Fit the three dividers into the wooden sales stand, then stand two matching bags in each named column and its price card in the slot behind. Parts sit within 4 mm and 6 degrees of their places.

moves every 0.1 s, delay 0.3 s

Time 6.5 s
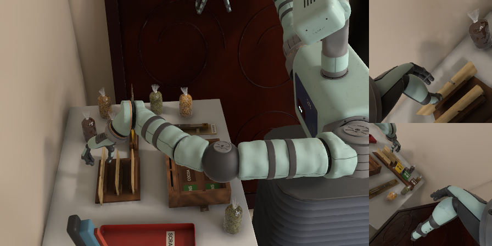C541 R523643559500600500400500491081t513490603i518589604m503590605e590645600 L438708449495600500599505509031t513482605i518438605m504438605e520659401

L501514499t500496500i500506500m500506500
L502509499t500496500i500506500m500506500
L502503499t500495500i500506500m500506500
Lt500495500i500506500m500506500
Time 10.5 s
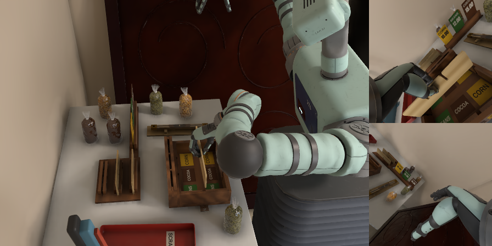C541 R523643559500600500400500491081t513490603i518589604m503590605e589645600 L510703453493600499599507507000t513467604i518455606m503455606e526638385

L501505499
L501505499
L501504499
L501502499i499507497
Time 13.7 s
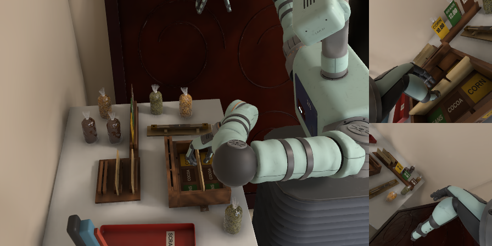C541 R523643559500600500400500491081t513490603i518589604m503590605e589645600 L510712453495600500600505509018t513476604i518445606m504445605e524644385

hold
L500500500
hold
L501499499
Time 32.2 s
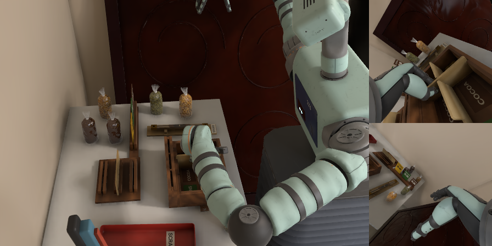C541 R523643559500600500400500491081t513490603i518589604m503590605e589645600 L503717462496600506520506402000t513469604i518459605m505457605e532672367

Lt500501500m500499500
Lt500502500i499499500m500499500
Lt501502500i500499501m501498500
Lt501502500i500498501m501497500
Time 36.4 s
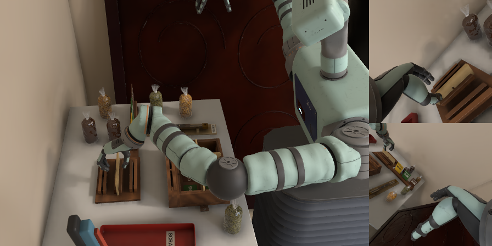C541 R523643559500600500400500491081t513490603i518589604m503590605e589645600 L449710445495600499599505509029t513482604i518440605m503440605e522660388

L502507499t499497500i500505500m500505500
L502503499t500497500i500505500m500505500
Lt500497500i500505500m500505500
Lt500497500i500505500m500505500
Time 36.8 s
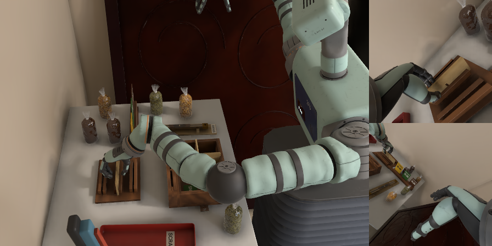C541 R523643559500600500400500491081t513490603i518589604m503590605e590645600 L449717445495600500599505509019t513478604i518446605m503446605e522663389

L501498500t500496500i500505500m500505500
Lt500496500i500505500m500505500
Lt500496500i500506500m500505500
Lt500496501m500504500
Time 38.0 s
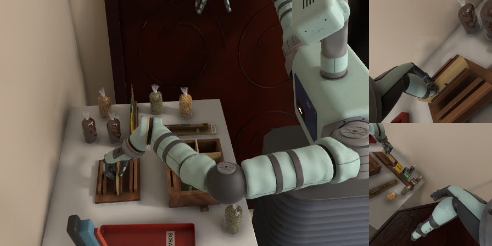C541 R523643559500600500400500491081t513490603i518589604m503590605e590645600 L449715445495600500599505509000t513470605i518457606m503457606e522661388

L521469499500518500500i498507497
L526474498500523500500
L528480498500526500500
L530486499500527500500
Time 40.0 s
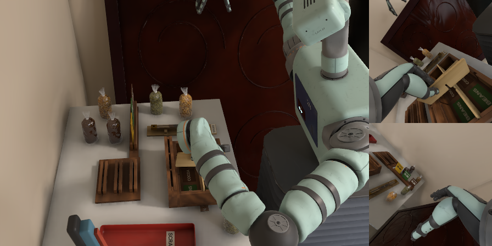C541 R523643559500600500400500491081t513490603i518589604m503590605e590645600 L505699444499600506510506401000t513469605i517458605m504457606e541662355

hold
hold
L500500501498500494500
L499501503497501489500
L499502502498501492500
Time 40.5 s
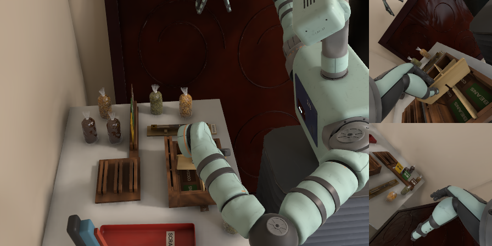C541 R523643559500600500400500491081t513490603i518589604m503590605e590645600 L505700445499600506509506401000t513469605i517458605m504457606e541663355

L500504500
L501506499
L502507499
L501507499
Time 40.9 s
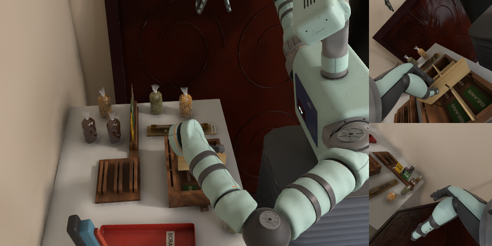C541 R523643559500600500400500491081t513490603i518589604m503590605e590645600 L505701445510599503508502400000t513469605i517458605m504457606e538663358

L501507500
L501506500
L501505499
hold
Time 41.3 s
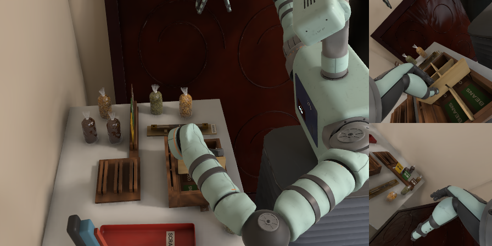C541 R523643559500600500400500491081t513490603i518589604m503590605e590645600 L505705445510599503509502400000t513469605i517458605m504457606e538665359

hold
hold
hold
hold
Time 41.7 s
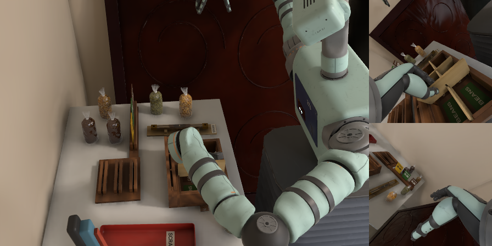C541 R523643559500600500400500491081t513490603i518589604m503590605e590645600 L505707445510599503509502400000t513469605i517458605m504457606e538666358

L501506499t501481492i499512495m500506497
L501512499t503474487i499517492m500509495
L501514499t503474487i500519491
L501514499500499501500t504474487i501520490
L501512499i499519490
L501508499i498518491
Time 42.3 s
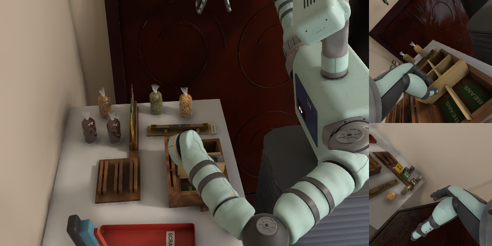C541 R523643559500600500400500491081t513490603i518589604m503590605e590645600 L505711445510599503509502400000t512468604i516457605m503457606e538669359

hold
hold
Li497517492
hold
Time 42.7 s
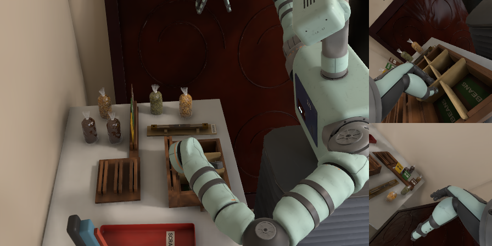C541 R523643559500600500400500491081t513490603i518589604m503590605e590645600 L505716445509600503509502400000t513468604i518458605m503457606e539671359

hold
Lt501486495i499509497m500505498
Lt500499500i501500500m500501500
Lt500501500i500499500m500499500
Lt500501499i500498500m500498499
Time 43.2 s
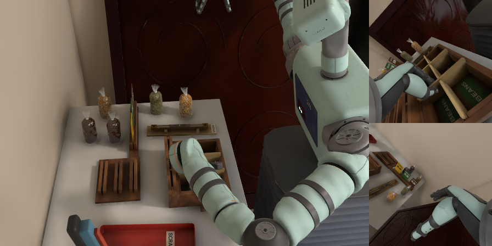C541 R523643559500600500400500491081t513490603i518589604m503590605e590645600 L505716445509600503509502400000t513468604i519458606m503457606e539671359

Lt500501499i500498500m500498499
L501499500t500502500i500497500m500497500
Lt500508500i499489500m500490500
hold
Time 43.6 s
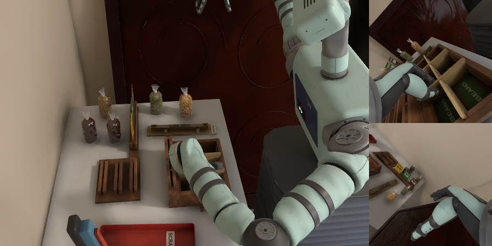C541 R523643559500600500400500491081t513490603i518589604m503590605e590645600 L505716445509600503509502400003t513471604i519455606m503455605e539671359

Lt500504500i499493499
Lt500500501m501498500
Lt500499500
hold
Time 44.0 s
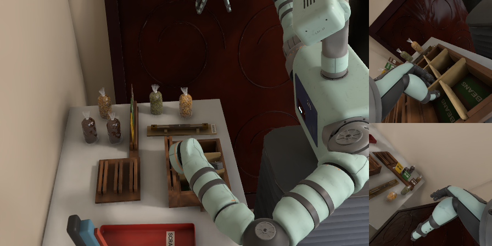C541 R523643559500600500400500491081t513490603i518589604m503590605e590645600 L505716445509600503509502400019t513477604i518446606m503446605e539671359

Lt500499500
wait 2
L501487499t500506500i500494500m500494500
L502475498t500512500i500488501m500488500
L505464494500499500500t500517500i500484501m500484500
L509458488500497501500t500515500i500486500m500486500
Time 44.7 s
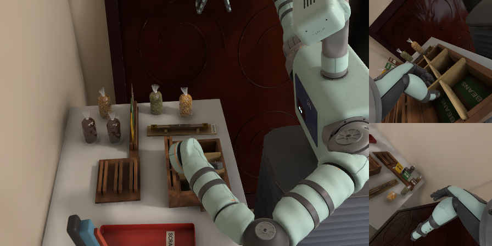C541 R523643559500600500400500491081t513490603i518589604m503590605e590645600 L505714445509600503509502400020t513477605i518444605m504444605e539670358

L516463478499494502500
L523472467499493502500
R502498498 L527481461499492502500
L529488458499492502500m500499500
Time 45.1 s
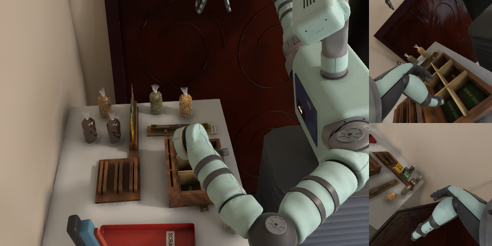C541 R523643559500600500400500491081t513490603i518589604m503590605e590645600 L508698440507600503515502401055t512494605i518427606m504427605e543660352

L529494458499492502500
L529498458498492502500
L528501461498493502500
L524503466499495501500
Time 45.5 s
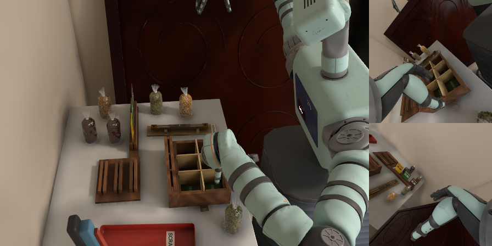C541 R523643559500600500400500491081t513490603i518589604m503590605e590645600 L520693422502600502527501404058t512496605i518425605m504426605e565651339

L516507477
L508509489
L503506496
hold
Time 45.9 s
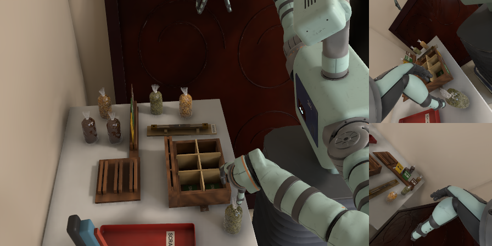C541 R523643559500600500400500491081t513490603i518589604m503590605e590645600 L530694408500600501534501406058t512496605i518425605m504425605e587641334

hold
hold
hold
hold
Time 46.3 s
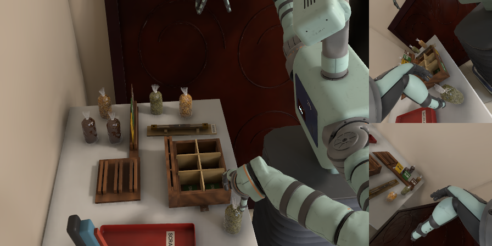C541 R523643559500600500400500491081t513490603i518589604m503590605e589645600 L530696407500600501534500406058t512496605i518425605m504425605e588641334

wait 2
L501508500500499501500
L501518500
L501524500
L500527500499500500500
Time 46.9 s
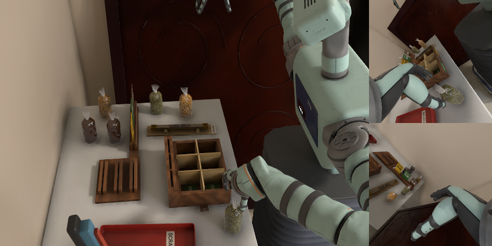C541 R523643559500600500400500491081t513490603i518589604m503590605e589645600 L530697407500600501534500406058t512496605i518425605m504425605e588641334

L500524500
L501518500
L502511500
L501505500
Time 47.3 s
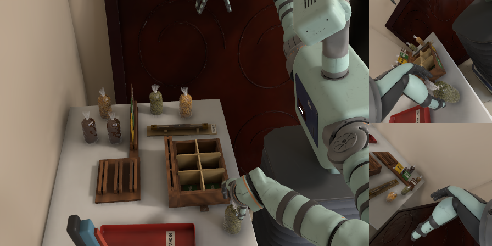C541 R523643559500600500400500491081t513490603i518589604m503590605e589645600 L530708407500600500535500406058t512496605i518425605m504425605e584647333

L501501500
hold
L501499499
hold
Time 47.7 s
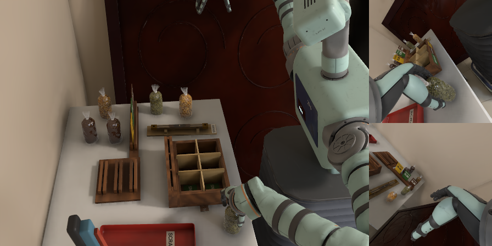C541 R523643559500600500400500491081t513490603i518589604m503590605e589645600 L530713407500600500535500406058t512496605i518425605m504425605e583649333

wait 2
Lt500495500i500506500m500506500
Lt500490500i500511500m500511500
Lt500497500i500503500m500504500
Lt500495500i500503500m500501500
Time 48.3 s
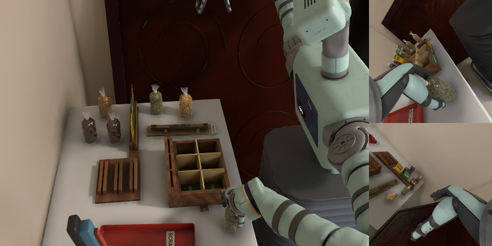C541 R523643559500600500400500491081t513490603i518589604m503590605e589645600 L530713407500600500535500406056t512495605i518427605m504427605e584648333

Lt500499500i500502500m500503500
Lt500496500i500505500m500505500
Lt500496500
Lt500499500i500501500m500501500
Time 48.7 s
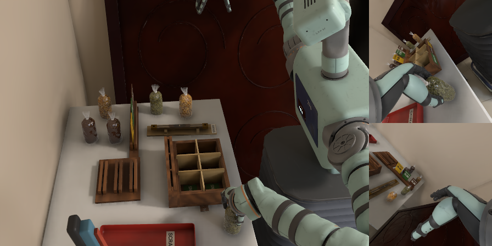C541 R523643559500600500400500491081t513490603i518589604m503590605e589645600 L530713407500600500535500406043t513489605i518433605m504433606e584648333

Lt500495499i500504499m500502499
Lt501493499i500505499m500503499
hold
Lt500494500i500504500m500503500
Li500504500m500503500
hold
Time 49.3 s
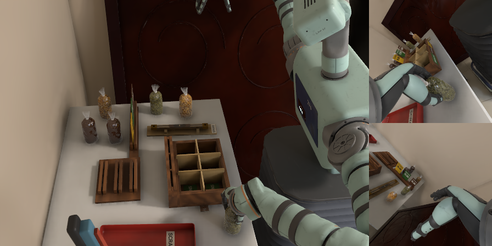C541 R523643559500600500400500491081t513490603i518589604m503590605e589645600 L530713407500600500535500406035t513485604i518438605m504437605e584648333

L501493500m500503500
L501483500
L500472504500497500500t500497500
L497464511500492500500t500498499m500503499
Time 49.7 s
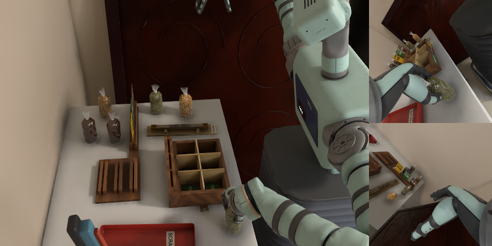C541 R523643559500600500400500491081t513490603i518589604m503590605e589645600 L530713407500600500535500406031t513483605i518440605m504439605e584648333

L493463521500487501500e487495503
L490469531501482501500e471503506
L487476538500479500500t500497500i500501500e452516508
L485481542501478499500e437532517
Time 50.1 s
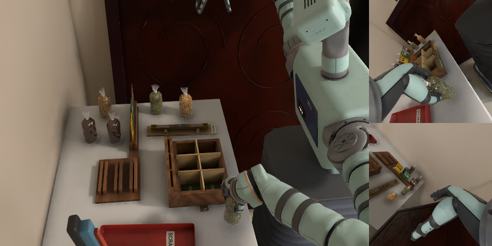C541 R523643559500600500400500491081t513490603i518589604m503590605e589645600 L529700411500600499543499410031t513484605i518440605m504440605e582644334

L485485541502480500500m500501500e437527526
L487490536501484501500t500497500
L493498527500489501500
L497504514
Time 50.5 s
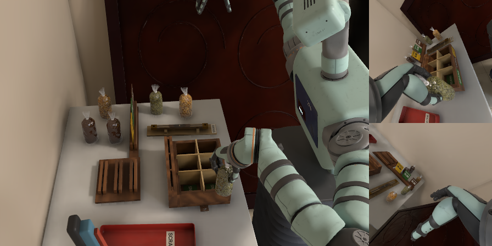C541 R523643559500600500400500491081t513490603i518589604m503590605e589645600 L523691428500600500568499426032t512485605i518440605m504440605e558653342

L500505505
L501503500501500500500
hold
hold
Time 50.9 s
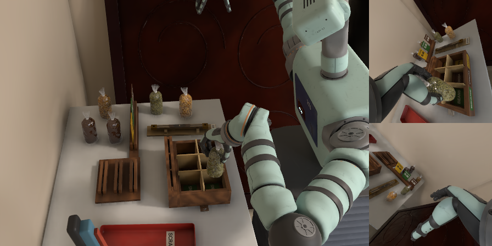C541 R523643559500600500400500491081t513490603i518589604m503590605e590645600 L519691438499600499577500436032t512485605i518440605m504440605e547655349

hold
hold
hold
hold
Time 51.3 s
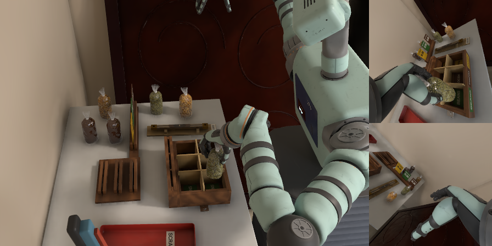C541 R523643559500600500400500491081t513490603i518589604m503590605e590645600 L519692438499600500577501436032t512485605i518440605m504440605e547655349

L502505499
L503512499
L502513499
L502510499
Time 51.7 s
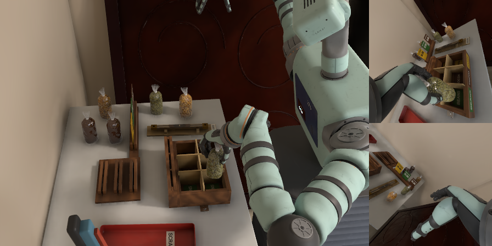C541 R523643559500600500400500491081t513490603i518589604m503590605e590645600 L519692438499600500577501436032t512485605i518440605m504440605e547656349

L502506500
L501503500
hold
hold
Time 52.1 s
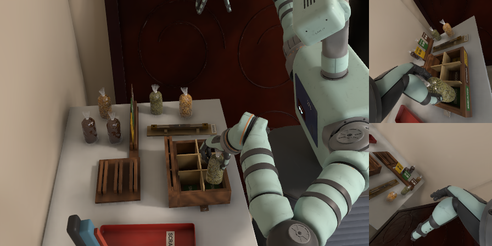C541 R523643559500600500400500491081t513490603i518589604m503590605e589645600 L520698437499600500577501436032t512485605i518440605m504440605e548660349

hold
hold
hold
L501509500
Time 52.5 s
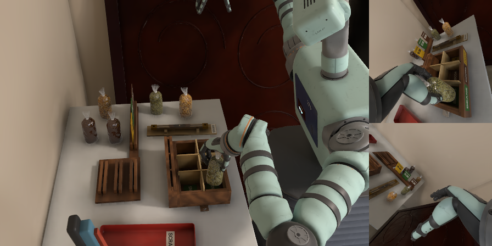C541 R523643559500600500400500491081t513490603i518589604m503590605e589645600 L520699438499600500577501436032t512485605i518440605m504440605e548660349

L501519500
L501521500
L501518499
L501511499
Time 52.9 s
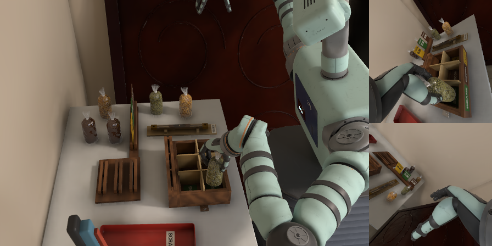C541 R523643559500600500400500491081t513490603i518589604m503590605e589645600 L520702438499600500577501436032t512485605i518440605m504440605e548664349

L501505500
hold
hold
hold
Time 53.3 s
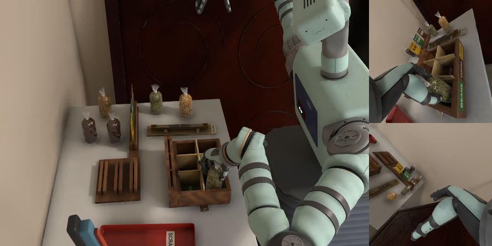C541 R523643559500600500400500491081t513490603i518589604m503590605e589645600 L519709438499600500577501436032t512485605i518440605m504440605e548669349

hold
hold
Lt500499500i500499500m500499500
Lt500505500i500492500m500492500
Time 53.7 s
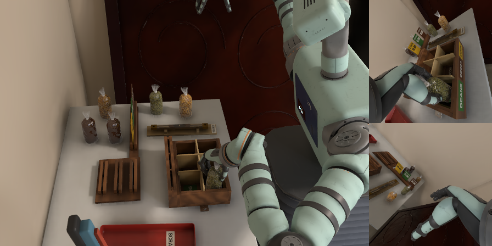C541 R523643559500600500400500491081t513490603i518589604m503590605e589645600 L519709438499600500577501436032t512485605i518440605m504440605e548669349

Lt500510500i500487500m500487500
Lt500510500i500489500m500488500
L501499499
hold
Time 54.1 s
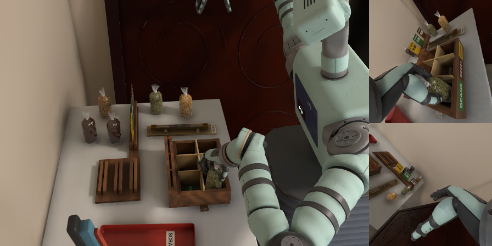C541 R523643559500600500400500491081t513490603i518589604m503590605e589645600 L519709438499600500577501436040t512488605i518435606m504435606e548669349

hold
hold
hold
hold
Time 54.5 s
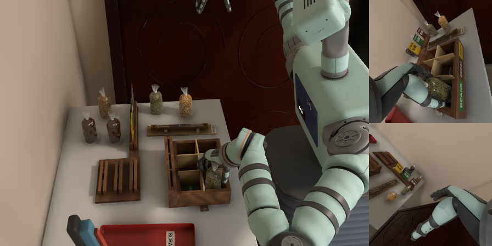C541 R523643559500600500400500491081t513490603i518589604m503590605e589645600 L519709438499600500577501436057t512496605i518426606m504426606e548669349

hold
hold
hold
hold
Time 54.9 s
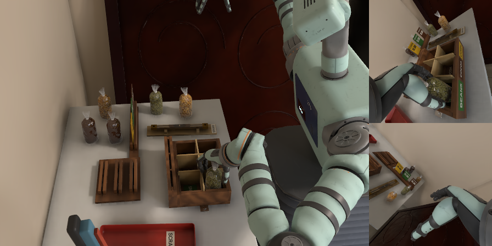C541 R523643559500600500400500491081t513490603i518589604m503590605e589645600 L519709438499600500577501436058t512497605i518426605m504426606e548669349

hold
L502486500t500503500i499496500m500496500
L502471499t500509500i499490500m500490500
L501459499t501513499i500486499m500486500
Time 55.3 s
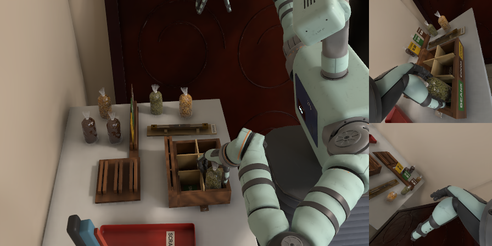C541 R523643559500600500400500491081t513490603i518589604m503590605e589645600 L519709438499600500577501436058t512497605i518426605m504426606e548669349

L501453497t501510498
L502454485
L503459472
L504466461
